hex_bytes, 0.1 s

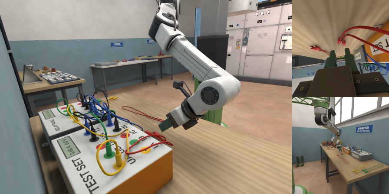R 55 272 499, -52 67 54, -72 1 -70, 25. Base. Camera 335, -2 31 95, 100 6 0

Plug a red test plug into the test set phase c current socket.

7FA8058758377FA842C82800800800
